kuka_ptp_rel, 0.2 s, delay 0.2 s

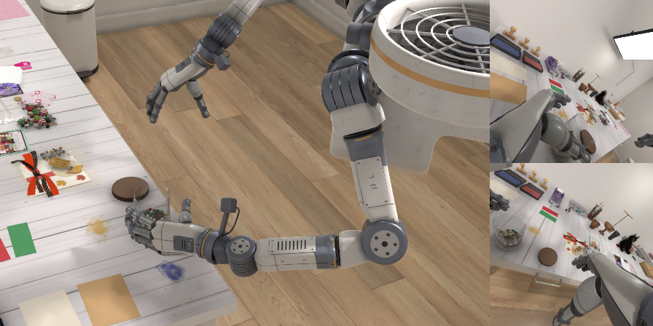R joints 103 32 -118 109 -121 45 -114, 462 -26 154, -2 0 -100, 88 47 -2, 96, tips 15 -12 123, 21 106 124, 4 106 125, -12 107 122, -28 104 102. L joints -29 17 17 103 126 -26 -21, 400 245 100, 63 -77 -11, -78 -63 -1, 96, tips 15 12 123, 21 -105 124, 4 -106 125, -13 -107 122, -28 -104 102. Torso joints 558. Camera -94 1390 1062, 22 -80 -56, -95 -30 5

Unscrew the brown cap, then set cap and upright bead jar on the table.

L: PTP_REL {A1 -3.31, A2 2.80, A3 1.58, A4 3.03, A5 2.95, A6 1.61, A7 0.68}
